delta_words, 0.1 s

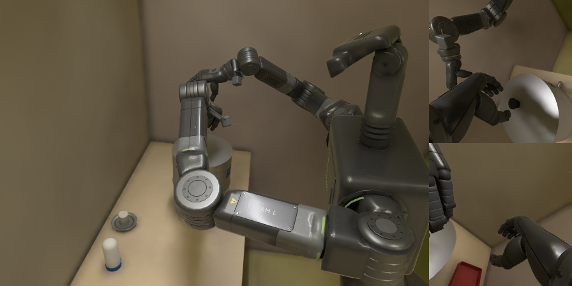R -32 500 1080, -29 94 18, -95 -31 9, 53, tips 15 13 124, 21 81 125, 4 81 125, -12 82 122, -28 84 109. L -6 532 908, -22 94 26, -59 8 -80, 48, tips 15 -15 124, 21 -79 125, 4 -78 125, -12 -79 122, -27 -81 109. Base. Camera 854, 2 54 84, 100 -4 0

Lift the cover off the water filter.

R right 0 open 1t500500500i500500500m500500500r500500500l500501500 L left 4 down 24 away 2 tipright 1 open 1t500500500i500501500m500500500r500500500l500500500 B500500500
